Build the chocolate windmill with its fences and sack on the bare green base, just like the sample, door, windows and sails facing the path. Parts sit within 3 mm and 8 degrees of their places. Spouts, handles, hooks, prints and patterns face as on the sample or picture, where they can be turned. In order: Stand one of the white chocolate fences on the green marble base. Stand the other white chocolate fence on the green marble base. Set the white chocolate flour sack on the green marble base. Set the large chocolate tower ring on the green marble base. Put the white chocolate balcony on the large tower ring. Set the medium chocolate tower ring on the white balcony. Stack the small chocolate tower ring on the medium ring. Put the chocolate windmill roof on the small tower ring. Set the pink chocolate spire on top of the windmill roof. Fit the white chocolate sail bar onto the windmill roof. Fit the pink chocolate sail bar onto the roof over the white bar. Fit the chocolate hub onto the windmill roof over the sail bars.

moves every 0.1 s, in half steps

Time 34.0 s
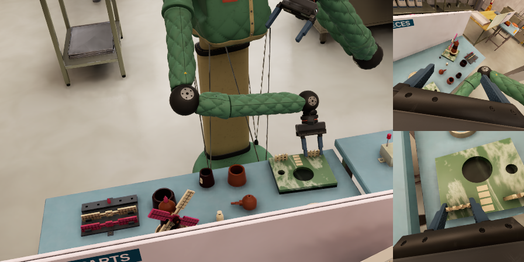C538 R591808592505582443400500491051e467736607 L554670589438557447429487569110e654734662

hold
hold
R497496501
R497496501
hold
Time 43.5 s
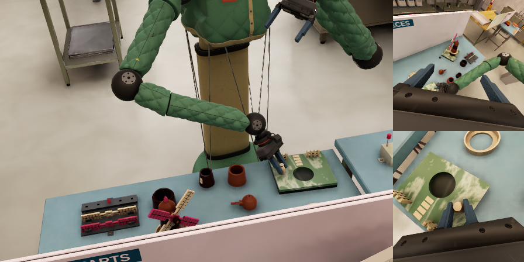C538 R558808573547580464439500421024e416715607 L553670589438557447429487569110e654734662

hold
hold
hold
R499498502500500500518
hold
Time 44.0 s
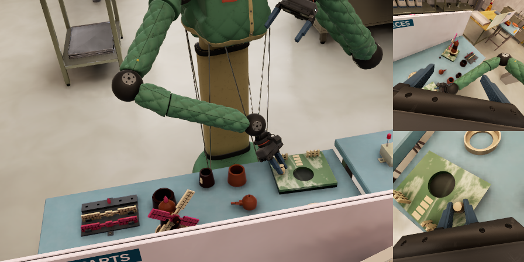C538 R558808573547580464439500421024e416716607 L553670589438557447429487569110e654734662

hold
hold
hold
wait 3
R499482506e507488492
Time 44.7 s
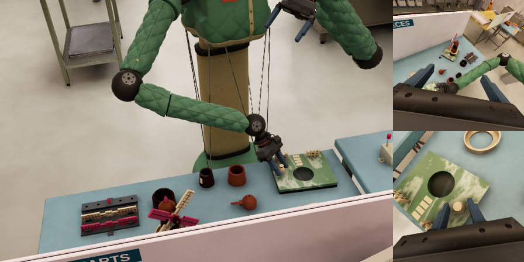C538 R558808573547580464438500421042e416716607 L553670589438557447429487569110e654734662

R492468510e498476492
R485454510
R478450511500498500500
R460450503500496500500
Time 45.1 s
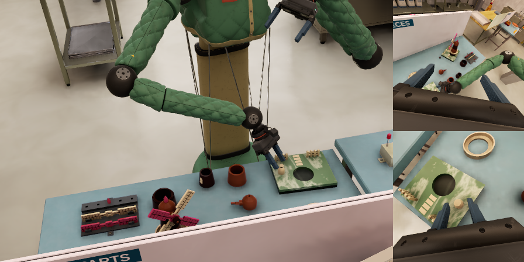C538 R554799574548580464439500421042e412710607 L553670589438557447429487569110e654734662

R437452498500496500500e449454511
R414458490500496500500e433446518
R401464485502494501500e429446525
R394470481501492503500e426444531
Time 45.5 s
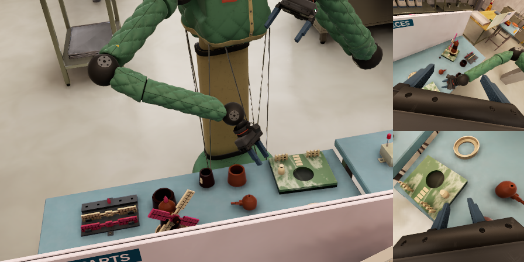C538 R536791571548581466442500419042e396700612 L553670589438557447429487569110e654734662

R392474477499492502540e429444534
R390478476500492500540e432446538
R390480476502492501540e439448537
R393482476501492503540e446454537
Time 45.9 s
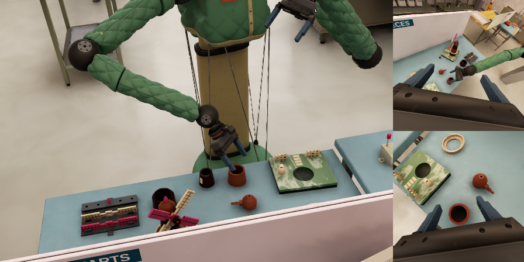C538 R512787565550581469447500415082e380688621 L553670589438557447429487569110e654734662

R393486476499494502528e450456537
R389488474500494500500e451456539
R391490475502492501500e457462538
R387492473501492503500e462470536
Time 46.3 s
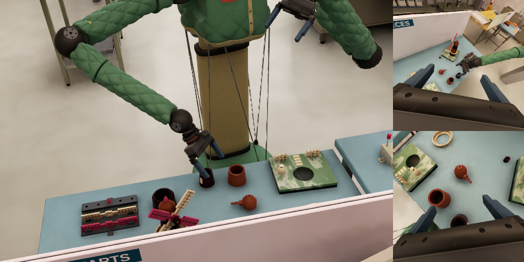C538 R489786559551581472451500413110e367679631 L553670589438557447429487569110e654734662

R391494475499492502500e467480535
R392496473499494502500
R388498471502494501500
R390502472502492501500
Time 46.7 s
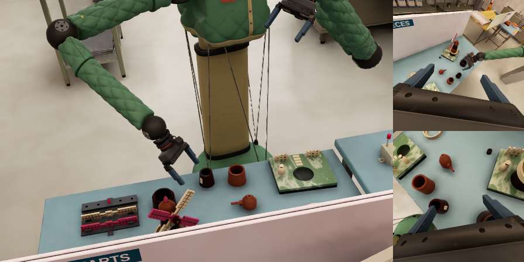C538 R466786553552581475455501410110e358676641 L553670589438557447429487569110e654735663

R393504471499492502500
R396512473499492502500
R406516472499494502500e496514507
R427518476500494500500
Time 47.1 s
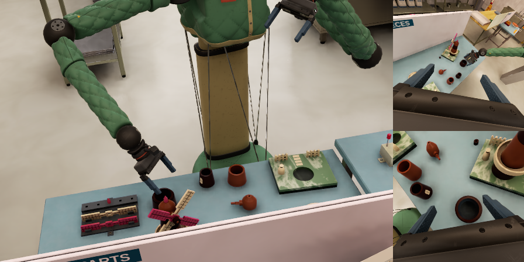C538 R445789546553582477460500408110e353679648 L553669589438558447429487569110e654735663

R451516485
R473510495
R491500500499500502500
hold
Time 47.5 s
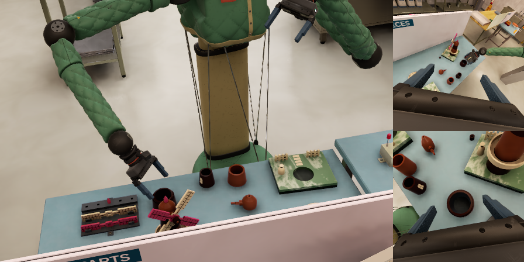C538 R440791544553582478461500408110e353680649 L553670589438557447429487569110e654735663

hold
hold
hold
R507514499
R513532498
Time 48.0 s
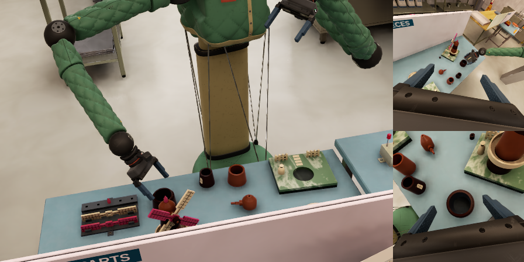C538 R441793544553582478461500408110e353680649 L553669589438557447429487569110e654735663

R516544495
R518544496
R514534499
R510522499
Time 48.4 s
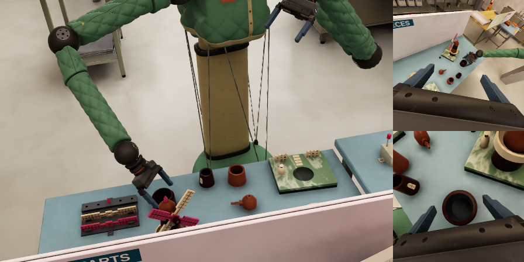C538 R443802543553582478461500408110e357684644 L553670589438558447429487569110e654735663

hold
hold
R501496503
R501496503500500500470
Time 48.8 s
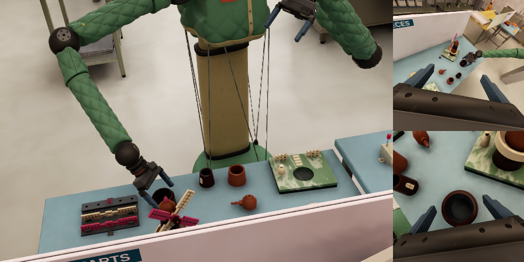C538 R444803543553582478461500408110e358685643 L553669589438557447429487569110e654735663

hold
R501496503
hold
hold
hold
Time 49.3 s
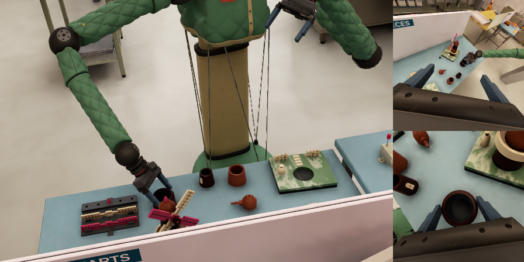C538 R444803543553582478461500408082e358685643 L553670589438557447429487569110e654735663

R504486502
R506474501
R521462495499504502500e512486482
R539454492499508502500e521484470
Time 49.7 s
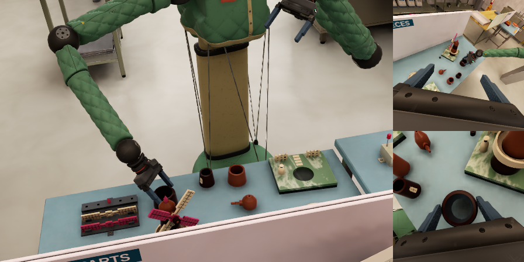C538 R446799542552582477460500409082e357683643 L553669589438558447429487569110e654735663

R568450487500512500500e528478461
R586452488500514500500
R602452492500516500500
R608450498500518500500
